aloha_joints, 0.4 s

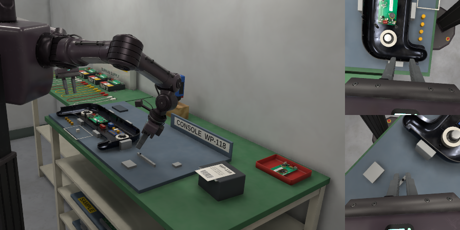R joints 68 118 -98 109 -70 28 -23, 174 -466 70, -7 47 -88, 98 19 2, 13. L joints 105 21 -117 83 -59 34 30, 506 43 130, -20 -28 -94, -81 58 0, 30. Torso joints 772. Base. Camera -1024 -943 664, 90 26 -34, 29 -95 4
[1.830, 0.368, -2.050, 1.444, -1.038, 0.593, 0.524, 0.27, 1.181, 2.056, -1.703, 1.899, -1.227, 0.493, -0.407, 0.12, 0.772, 0.000, 0.000, 0.000]

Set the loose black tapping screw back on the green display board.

[1.829, 0.367, -2.050, 1.445, -1.037, 0.592, 0.525, 0.27, 1.065, 1.986, -1.656, 1.915, -1.171, 0.406, -0.464, 0.12, 0.773, 0.000, 0.000, 0.000]
